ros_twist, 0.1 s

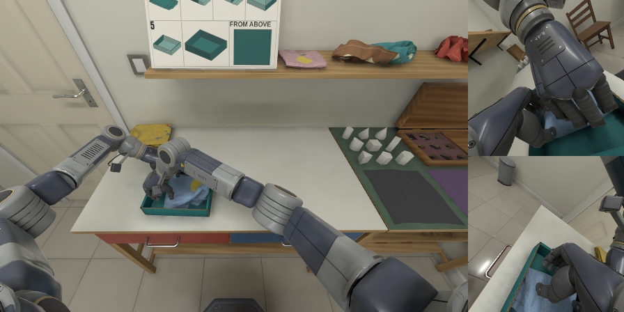R 465 249 874, -1 -13 -99, 10 99 -13, 33, tips 15 23 124, 21 71 125, 4 71 126, -13 72 122, -27 73 109. L 566 248 873, 1 -18 -98, -7 98 -18, 33, tips 15 -22 124, 21 -71 126, 4 -71 126, -13 -71 121, -27 -73 109. Base. Head 0 46. Camera 115 2 1445, 69 0 -72, 0 -100 0

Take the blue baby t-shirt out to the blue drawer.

right_twist: {linear: {x: -0.014, y: 0.020, z: -0.075}, angular: {x: 0.14, y: 0.02, z: -0.01}}
right_gripper: {position: 0.033}
right_thumb: {thumb_x: 0.000, thumb_y: 0.000, thumb_z: 0.000}
right_index: {index_x: 0.000, index_y: 0.000, index_z: 0.000}
right_middle: {middle_x: 0.000, middle_y: 0.000, middle_z: 0.000}
right_ring: {ring_x: 0.000, ring_y: 0.000, ring_z: 0.000}
right_little: {little_x: 0.000, little_y: 0.000, little_z: 0.000}
left_twist: {linear: {x: -0.002, y: 0.012, z: -0.078}, angular: {x: 0.18, y: 0.01, z: 0.01}}
left_gripper: {position: 0.033}
left_thumb: {thumb_x: 0.000, thumb_y: 0.000, thumb_z: 0.000}
left_index: {index_x: 0.000, index_y: 0.000, index_z: 0.000}
left_middle: {middle_x: 0.000, middle_y: 0.000, middle_z: 0.000}
left_ring: {ring_x: 0.000, ring_y: 0.000, ring_z: 0.000}
left_little: {little_x: 0.000, little_y: 0.000, little_z: 0.000}
cmd_vel: {linear: {x: 0.000, y: 0.000}, angular: {z: 0.00}}
head: {pan: 0.00, tilt: 0.00}
